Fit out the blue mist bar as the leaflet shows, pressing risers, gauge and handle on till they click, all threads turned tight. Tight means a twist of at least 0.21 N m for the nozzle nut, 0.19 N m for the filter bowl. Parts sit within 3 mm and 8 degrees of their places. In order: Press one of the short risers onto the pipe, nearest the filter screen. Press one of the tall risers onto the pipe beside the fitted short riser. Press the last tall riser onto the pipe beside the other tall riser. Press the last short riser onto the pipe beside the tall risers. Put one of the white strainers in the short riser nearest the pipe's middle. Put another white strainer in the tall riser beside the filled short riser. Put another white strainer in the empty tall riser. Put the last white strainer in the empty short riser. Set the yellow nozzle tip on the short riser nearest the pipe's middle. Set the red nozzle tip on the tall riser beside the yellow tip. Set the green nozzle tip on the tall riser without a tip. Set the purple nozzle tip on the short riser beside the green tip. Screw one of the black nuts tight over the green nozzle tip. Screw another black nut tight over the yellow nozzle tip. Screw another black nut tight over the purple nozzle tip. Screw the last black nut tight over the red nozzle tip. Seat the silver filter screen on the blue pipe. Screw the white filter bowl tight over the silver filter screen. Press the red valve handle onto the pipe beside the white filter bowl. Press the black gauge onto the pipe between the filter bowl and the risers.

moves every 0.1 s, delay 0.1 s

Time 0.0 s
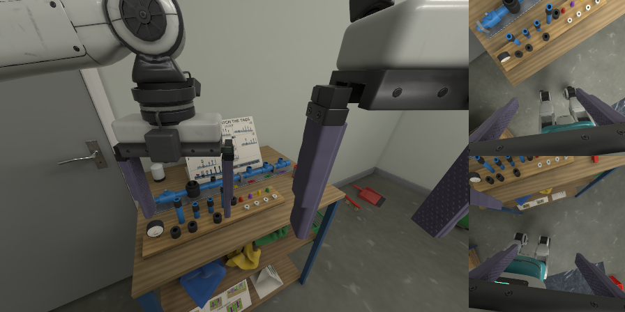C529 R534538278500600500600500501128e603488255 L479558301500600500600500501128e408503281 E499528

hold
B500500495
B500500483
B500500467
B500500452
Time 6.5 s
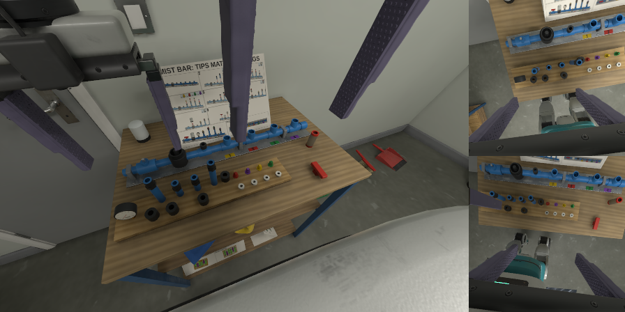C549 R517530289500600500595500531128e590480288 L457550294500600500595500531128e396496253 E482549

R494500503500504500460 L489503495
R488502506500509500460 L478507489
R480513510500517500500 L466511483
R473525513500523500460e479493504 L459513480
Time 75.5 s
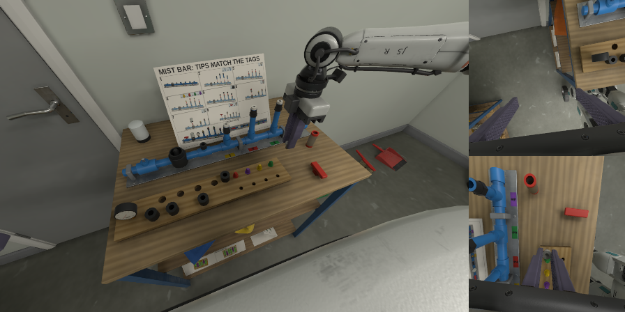C549 R547588350499600499524499403018e605515303 L388573260500600500595500531128e367531193 E482549

R520479545
R520481545
R520482546e478493512
R520485546
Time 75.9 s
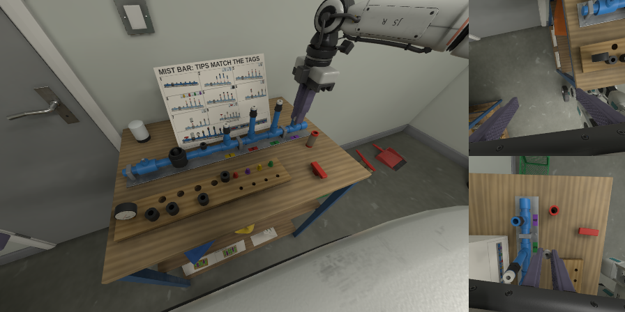C549 R556579370499600499524499403018e597513308 L388573260500600500595500531128e367531193 E482549

R519490544
R514502533
R509510520
R505508510
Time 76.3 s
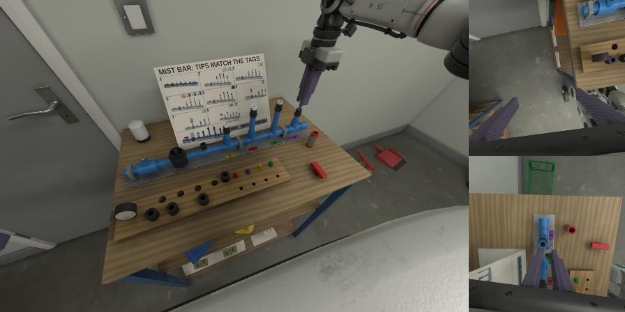C549 R562578384500600499524499403018e587515314 L388573260500600500595500531128e368531193 E482549

hold
hold
hold
hold
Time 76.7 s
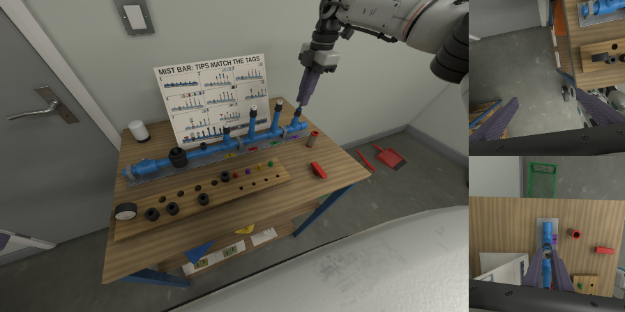C549 R563579385500600500524500403018e587515314 L388573260500600500595500531128e367531193 E482549

R500501500
R499503499
R499505499
R500506500
R500506500
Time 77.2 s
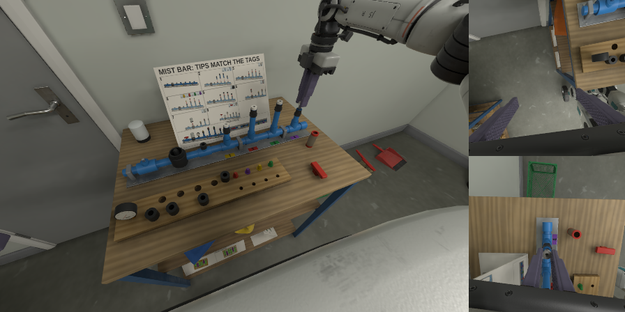C549 R563581385500600500524500403018e587516314 L388573260500600500595500531128e367531193 E482549

R500506500
R500505500
R500505500
R500506500
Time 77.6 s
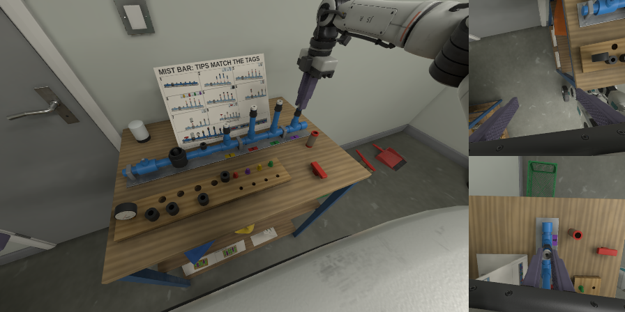C549 R563583385500600500524500403018e587517314 L388573260500600500595500531128e367531193 E482549

R500506500
R500505500
R500505500
R500507500
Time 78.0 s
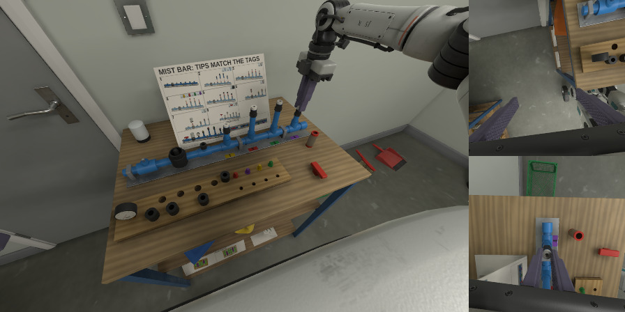C549 R563585385500600500524500403018e588518314 L388573260500600500595500531128e368531193 E482549

R500500500
hold
hold
hold
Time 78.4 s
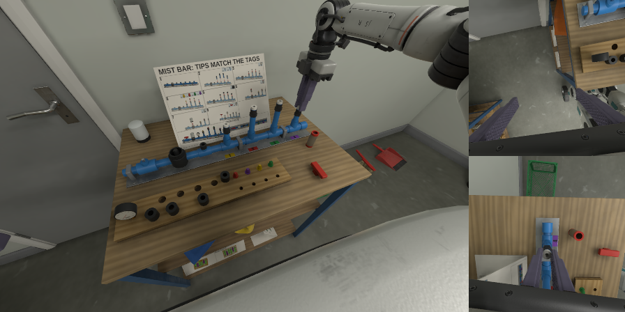C549 R563585385500600500524500403018e588518314 L388573260500600500595500531128e367531193 E482549

hold
hold
R500500500500500500516
hold
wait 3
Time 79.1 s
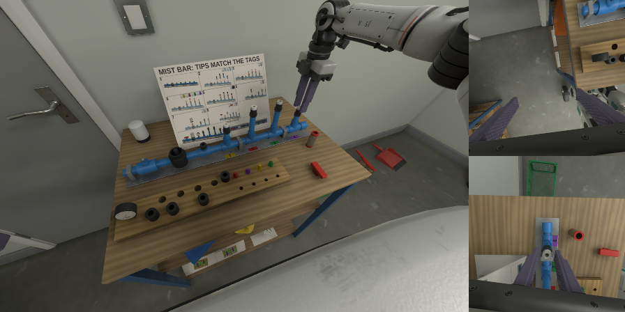C549 R563585385500600500524500403034e588518314 L388573260500600500595500531128e367531193 E482549

hold
R500499500
R499491498
R498482494
R494484484
R489491472500500500496
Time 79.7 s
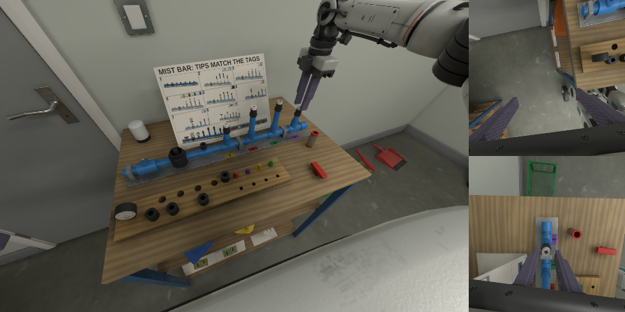C549 R562580383500600500524500403034e590515312 L388573260500600500595500531128e368531193 E482549

R484501462
R480509457
R476514456
R473517457
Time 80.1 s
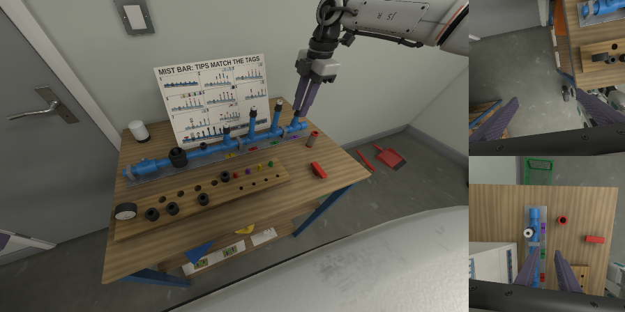C549 R552582363501600501524501403030e601514306 L388573260500600500595500531128e367531193 E482549

R470519460e505499496
R468520462
R466520464
R465522466
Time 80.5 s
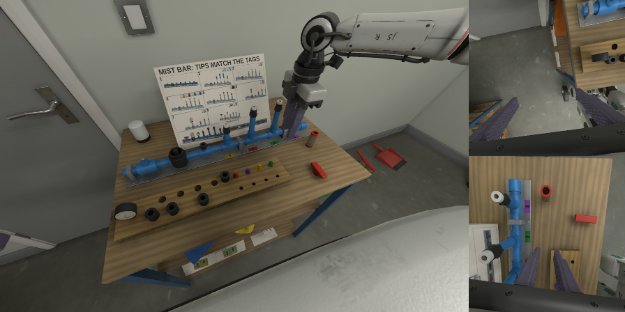C549 R538591346501600501524501403030e601514306 L388573260500600500595500531128e367531193 E482549

R463523469
R464524473e478500513
R472523480e481501511
R482521488e486504509
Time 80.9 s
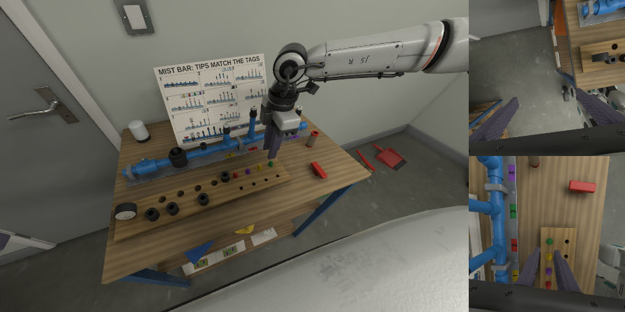C549 R525600335501600500524500403030e592514311 L388573260500600500595500531128e368531193 E482549

R491513495
hold
hold
R500499500
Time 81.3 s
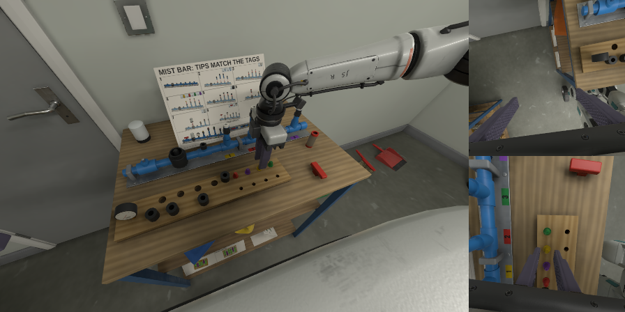C549 R521605333500600500524500403030e590516313 L388573260500600500595500531128e367531193 E482549

hold
hold
R501507500
R501514501
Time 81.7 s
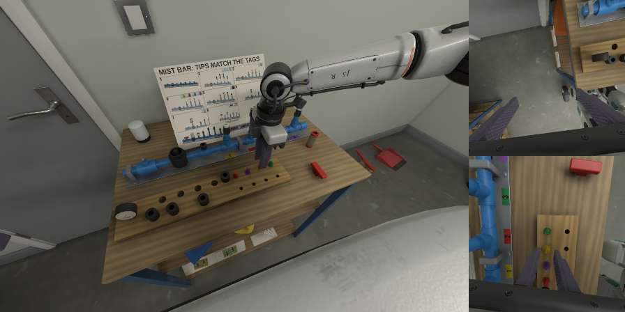C549 R521606333500600500524500403030e590516313 L388573260500600500595500531128e367531193 E482549

R500517501
R500515500
R500509500
hold
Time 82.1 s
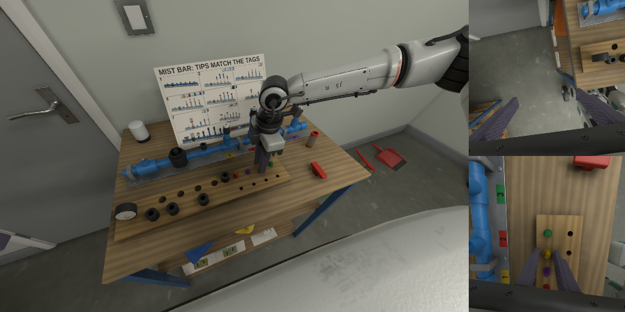C549 R521612333500600500524500403030e589519314 L388573260500600500595500531128e367531193 E482549

hold
R500500500500500500470
hold
hold
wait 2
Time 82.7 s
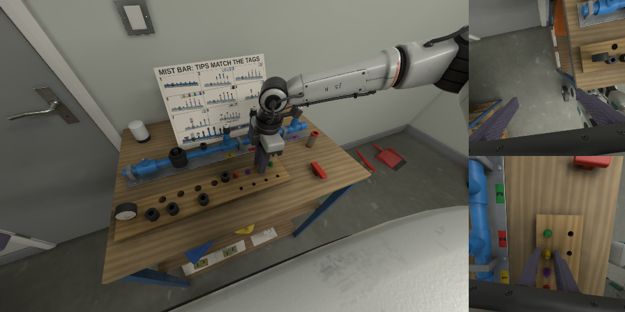C549 R521612334500600500524500403012e589519314 L388573260500600500595500531128e367531193 E482549

hold
R501498500
R500491500
R499482501
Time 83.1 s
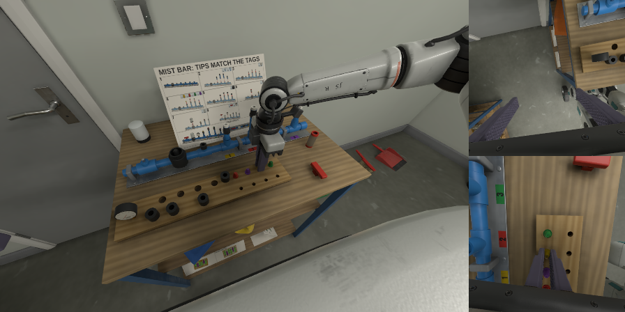C549 R521610334500600500524500403012e590518313 L388573260500600500595500531128e367531193 E482549

R495472504
R490464509
R483462514e483482501
R477463519
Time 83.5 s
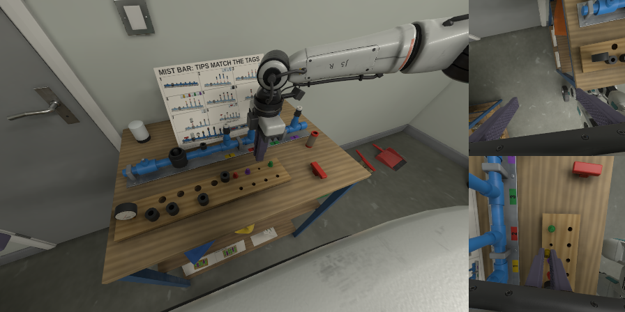C549 R517595337500600500524500403012e586512313 L388573260500600500595500531128e367531193 E482549

R473466523
R471468525
R470470526
R470473526
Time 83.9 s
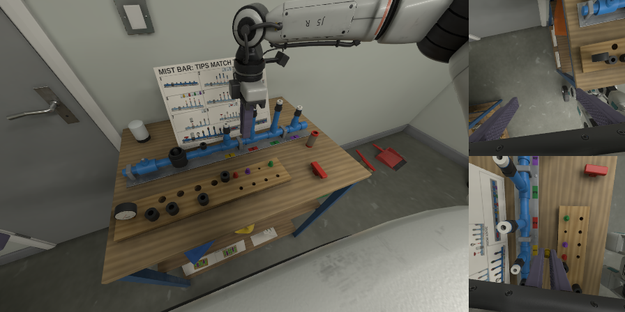C549 R504580348500600499524499403012e572508316 L388573260500600500595500531128e367531193 E482549

R471481525
R473491523
R482504516
R491513509
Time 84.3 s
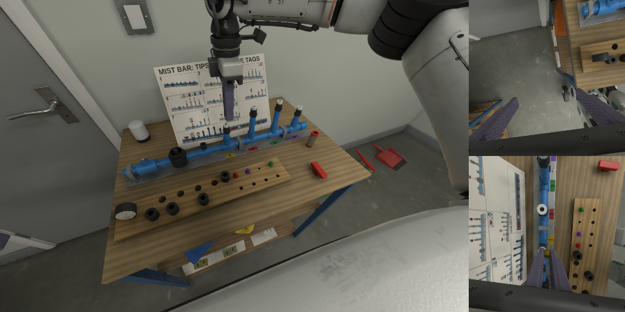C549 R493576357500600499524499403012e556509317 L388573260500600500595500531128e368531193 E482549

R498511504
R500504501
hold
hold
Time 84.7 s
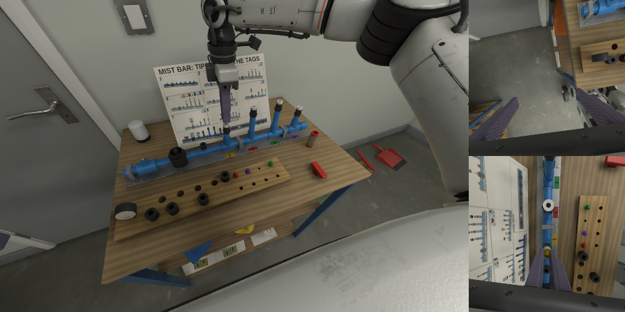C549 R493579358500600500524500403012e556510318 L388573260500600500595500531128e367531193 E482549

hold
R500502500
R500503500
R500504500
R500505500
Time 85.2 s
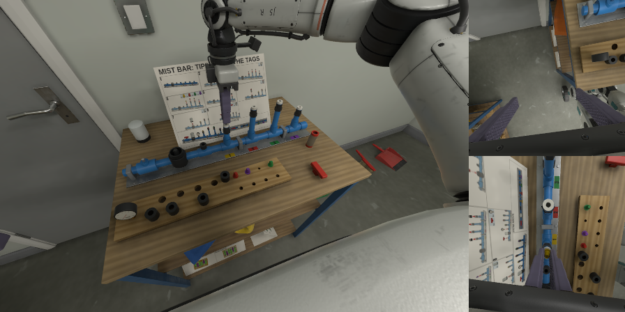C549 R492580358500600500524500403012e556511318 L388573260500600500595500531128e367531193 E482549

R500506500
R500506500
R500505500
R500506500
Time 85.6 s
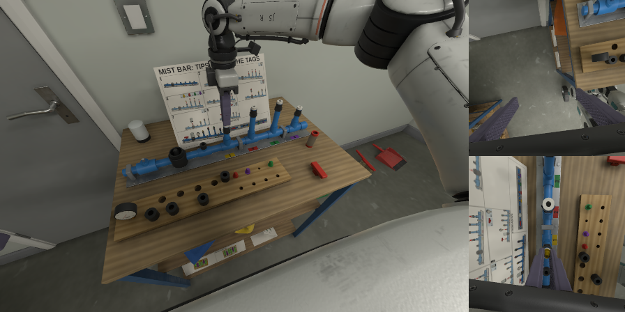C549 R492582358500600500524500403012e556511319 L388573260500600500595500531128e367531193 E482549

R500500500
hold
hold
hold
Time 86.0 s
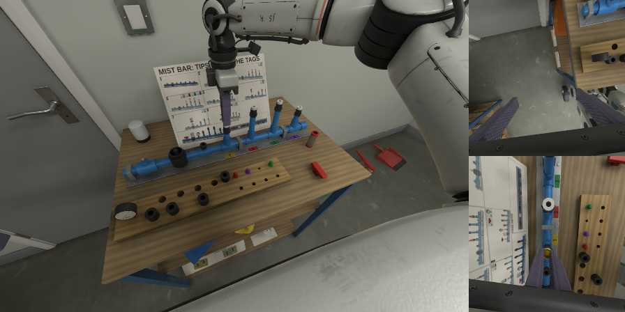C549 R493582358500600500524500403012e556511318 L388573260500600500595500531128e367531193 E482549

hold
hold
R500500500500500500518
hold
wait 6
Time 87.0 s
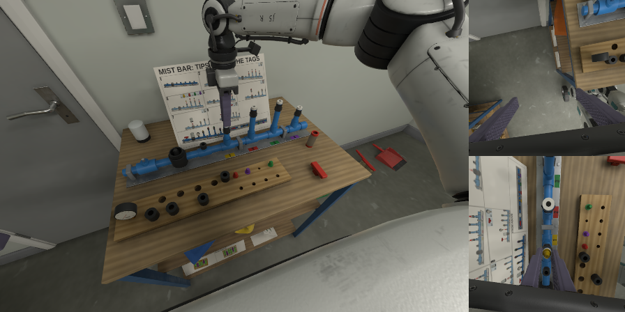C549 R492582358500600500524500403030e556511318 L388573260500600500595500531128e367531193 E482549

hold
R500494500
R500485499
R500479495
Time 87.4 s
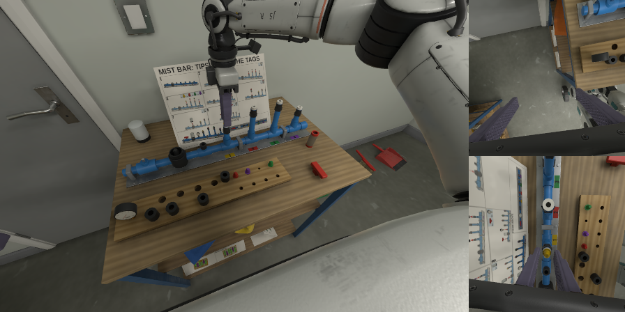C549 R492577358500600500524500403030e556510318 L388573260500600500595500531128e367531193 E482549

R502479489
R505488480
R508501469
R510512462
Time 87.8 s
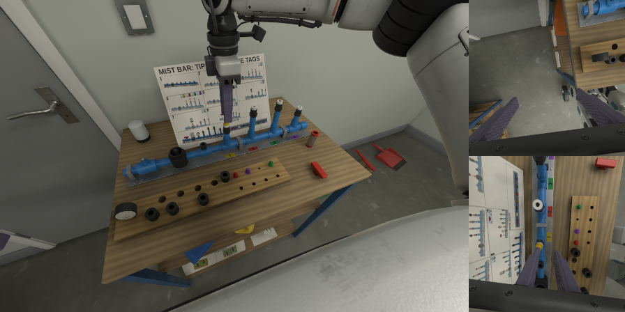C549 R495574347500600501524501403030e562506316 L388573260500600500595500531128e367531193 E482549

R510520459
R510528461e520501498
R509533464
R507538471
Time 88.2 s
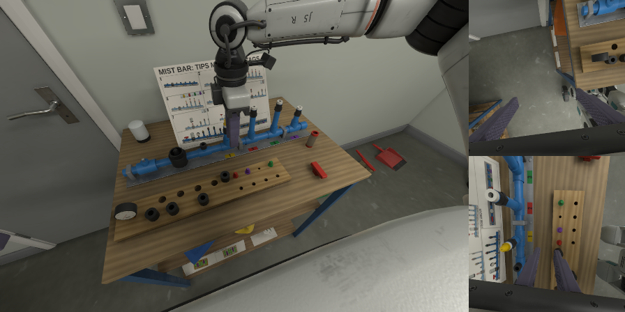C549 R499585332500600501524501403030e571507315 L388573260500600500595500531128e367531193 E482549

R505544478
R503540486
R501531494
R500519498
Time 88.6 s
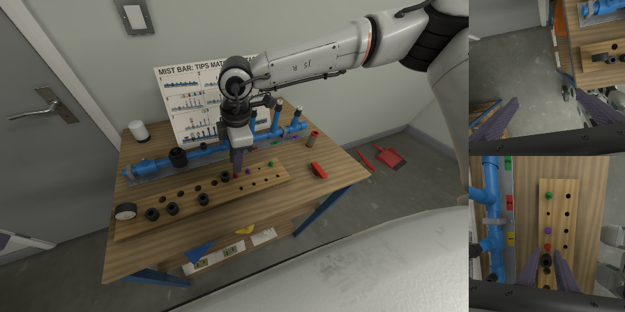C549 R500602325500600500524500403030e572514318 L388573260500600500595500531128e367531193 E482549

R500507499
hold
hold
R500507501
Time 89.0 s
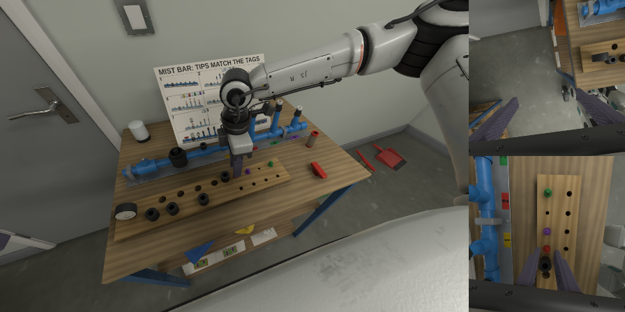C549 R500604325500600500524500403030e572514318 L388573260500600500595500531128e367531193 E482549

R501515501e497503501
R501517501e497505502
R499514500e498506502
R500509500
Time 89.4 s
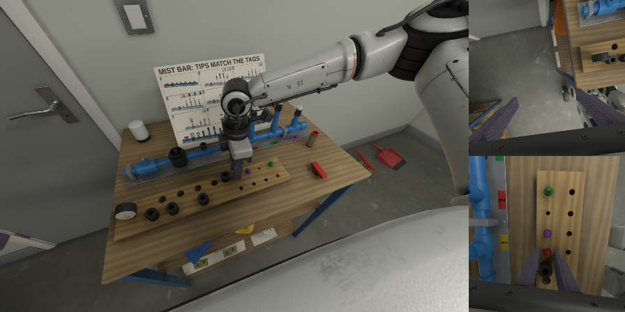C549 R500611325500600500524500403030e570516319 L388572260500600500595500531128e367531193 E482549

hold
hold
R500500500500500500470
hold
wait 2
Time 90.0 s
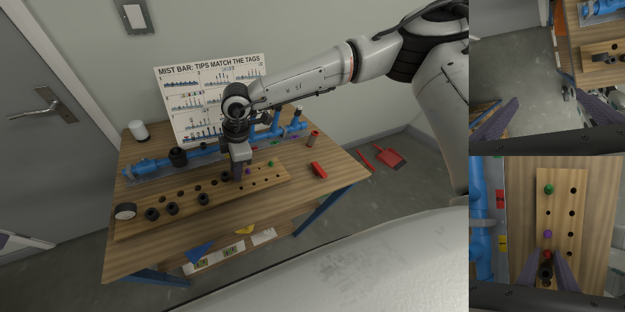C549 R501611326500600500524500403030e570517319 L388572260500600500595500531128e367531193 E482549

hold
hold
R500498500
R500491500
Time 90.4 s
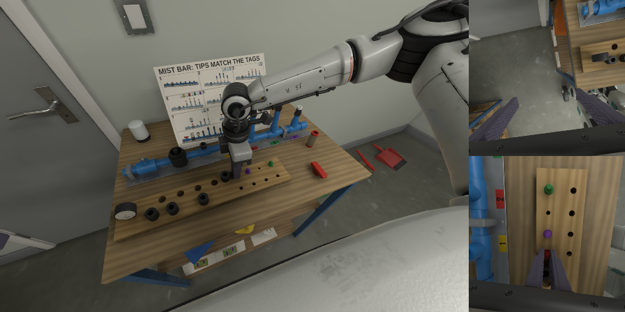C549 R501610326500600500524500403012e570517319 L388572260500600500595500531128e367531193 E482549

R500481501
R503471507
R506464515
R508461523
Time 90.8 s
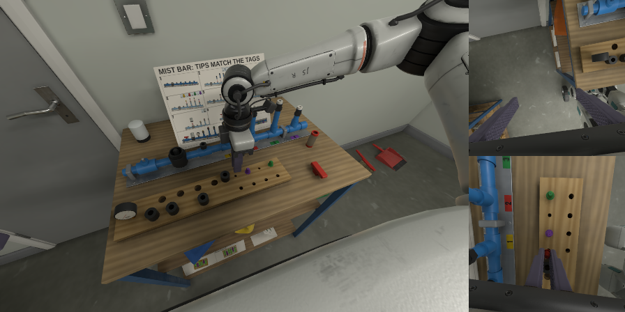C549 R502599329500600500524500403012e574512317 L388572260500600500595500531128e367531193 E482549

R510461528
R511462530
R512463532e502488495
R512464533
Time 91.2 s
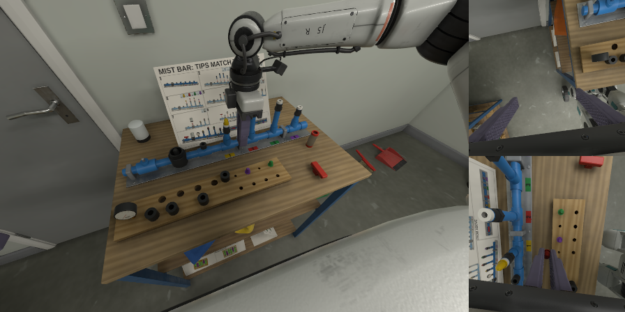C549 R507582342500600500524500403012e577508315 L388572260500600500595500531128e367531193 E482549

R512465533
R512466534
R513468535
R513477534
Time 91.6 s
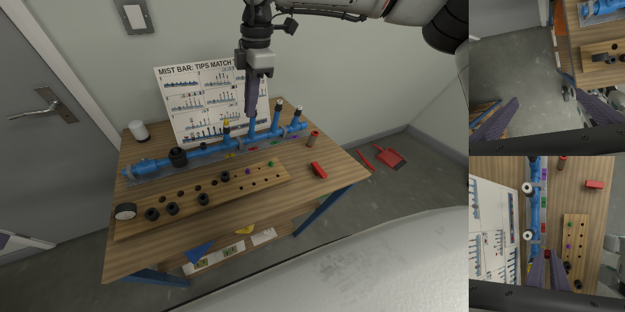C549 R512566357500600499524499403012e573505314 L388573260500600500595500531128e367531193 E482549

R511489531
R507504521
R504514511
R501511504
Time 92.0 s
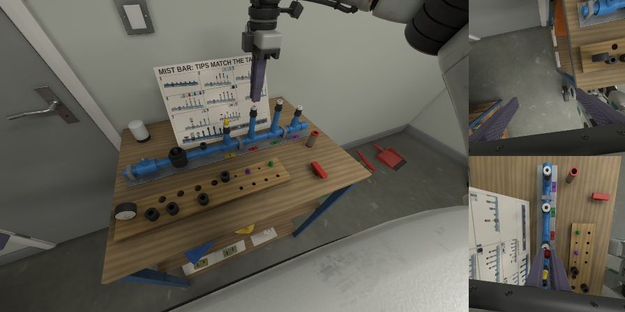C549 R516567367500600500524500403012e570507316 L388573260500600500595500531128e367531193 E482549

R500504501
hold
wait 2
R500501500
R501503500
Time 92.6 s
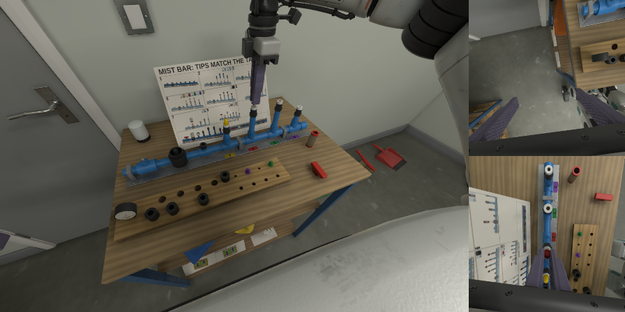C549 R516568367500600500524500403012e570507316 L388573260500600500595500531128e367531193 E482549

R501505500
R500505500
R500505500
R500506500
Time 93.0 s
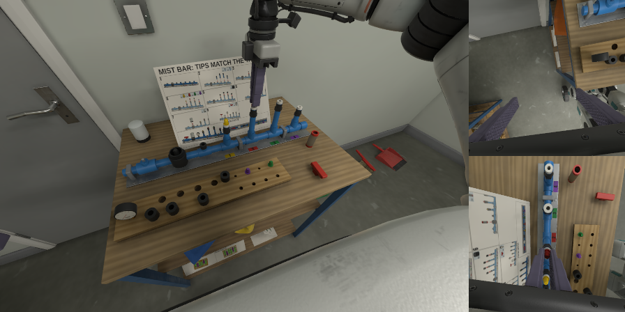C549 R516570367500600500524500403012e571508316 L388573260500600500595500531128e367531193 E482549

R500506500
R500500500
hold
hold
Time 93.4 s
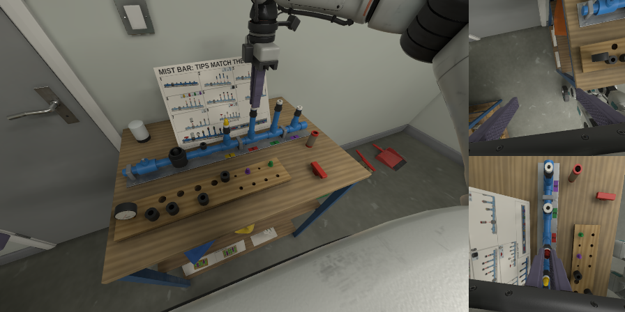C549 R516570367500600500524500403012e571509316 L388573260500600500595500531128e367531193 E482549

hold
hold
hold
R500500500500500500518
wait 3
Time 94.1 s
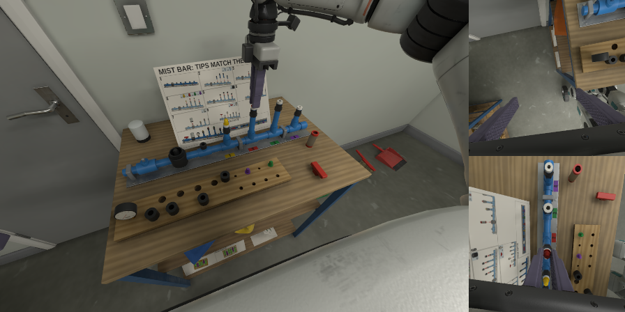C549 R516570367500600500524500403030e571509316 L388573260500600500595500531128e367531193 E482549

hold
R500495500
R501486500
R503481494
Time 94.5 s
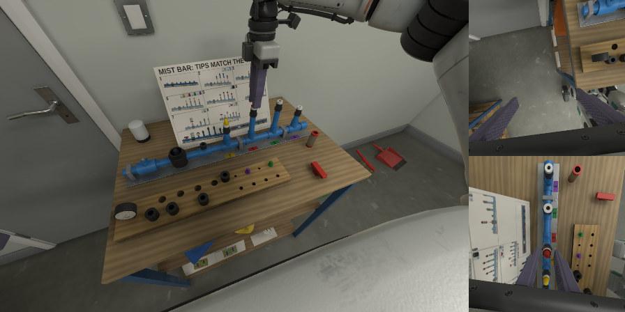C549 R516566367500600500524500403030e571508316 L388573260500600500595500531128e367531193 E482549

R507483485
R514488474
R520495464
R522504459
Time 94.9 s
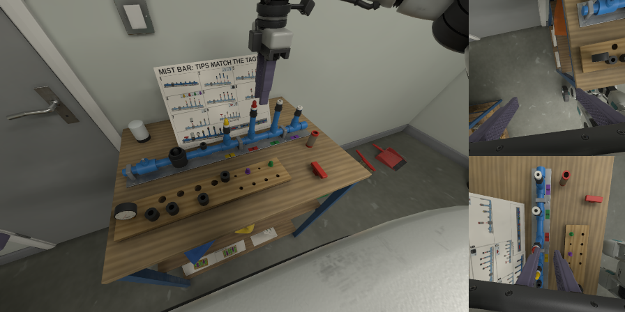C549 R522562356500600501524501403030e582505312 L388573260500600500595500531128e367531193 E482549

R522512459
R519523465e533508487
R514536472e525512491
R510544481e517515496
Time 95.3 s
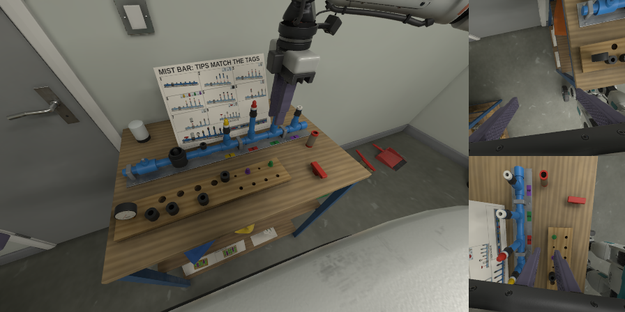C549 R531575340500600501524501403030e597508306 L388572260500600500595500531128e367531193 E482549

R506548488
R503549493
R501549497
R501543499
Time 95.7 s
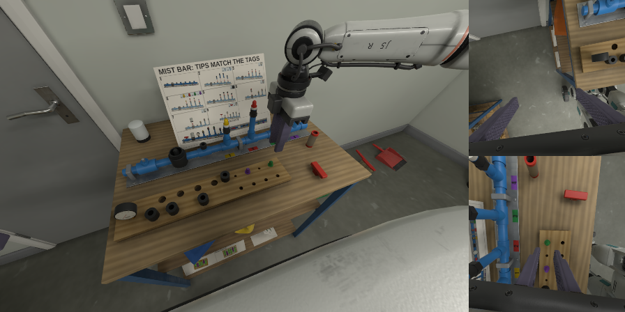C549 R532597337500600500524500403030e600517307 L388572260500600500595500531128e367531193 E482549

R501534500
R500521500
hold
hold
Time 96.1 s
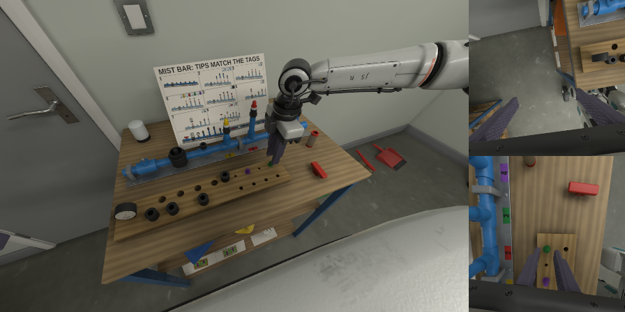C549 R532604337500600500524500403030e599521309 L388572260500600500595500531128e367531193 E482549

R500499500
hold
R500502500
R500508501
R501514501e498502502
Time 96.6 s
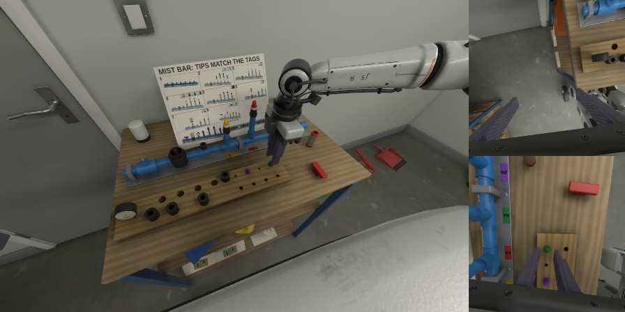C549 R532605337500600500524500403030e599521309 L388572260500600500595500531128e367531193 E482549

R501516501e498502502
R500515500
hold
R500502500
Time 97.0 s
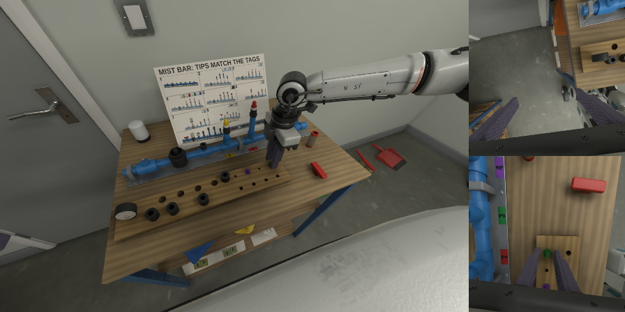C549 R532611337500600500524500403030e598523310 L388573260500600500595500531128e367531193 E482549

R500500500500500500470
hold
hold
hold
hold
